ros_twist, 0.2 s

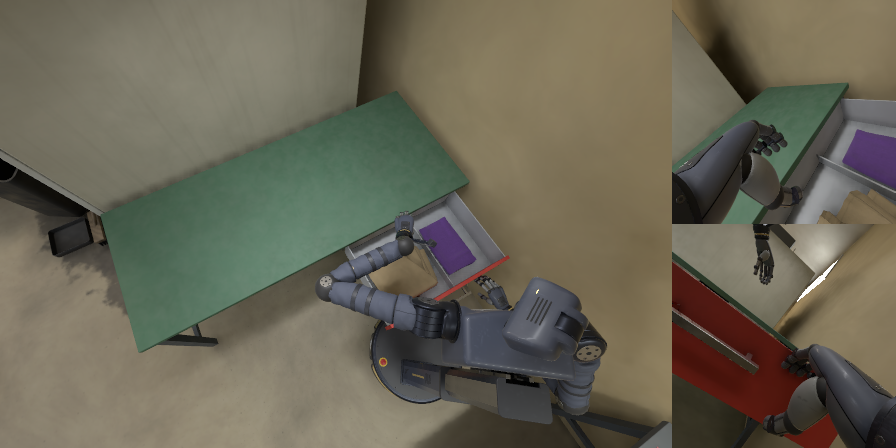R 306 -158 734, 57 42 -71, 57 42 71, 74, tips 15 2 124, 21 90 125, 4 91 125, -13 92 122, -27 91 109. L 466 236 967, 21 -20 -96, -98 -5 -21, 61, tips 15 -9 124, 21 -85 125, 4 -85 125, -13 -85 121, -27 -88 109. Base. Camera -61 495 2183, 38 4 -92, 13 -99 1

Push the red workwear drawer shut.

right_twist: {linear: {x: 0.045, y: 0.037, z: -0.001}, angular: {x: 0.00, y: 0.00, z: 0.00}}
right_gripper: {position: 0.076}
right_thumb: {thumb_x: 0.000, thumb_y: 0.000, thumb_z: 0.000}
right_index: {index_x: 0.000, index_y: 0.000, index_z: 0.000}
right_middle: {middle_x: 0.000, middle_y: 0.000, middle_z: 0.000}
right_ring: {ring_x: 0.000, ring_y: 0.000, ring_z: 0.000}
right_little: {little_x: 0.000, little_y: 0.000, little_z: 0.000}
left_twist: {linear: {x: 0.000, y: 0.000, z: 0.000}, angular: {x: 0.00, y: 0.00, z: 0.00}}
left_gripper: {position: 0.062}
left_thumb: {thumb_x: 0.000, thumb_y: 0.000, thumb_z: 0.000}
left_index: {index_x: 0.000, index_y: 0.000, index_z: 0.000}
left_middle: {middle_x: 0.000, middle_y: 0.000, middle_z: 0.000}
left_ring: {ring_x: 0.000, ring_y: 0.000, ring_z: 0.000}
left_little: {little_x: 0.000, little_y: 0.000, little_z: 0.000}
cmd_vel: {linear: {x: 0.000, y: 0.000}, angular: {z: 0.00}}
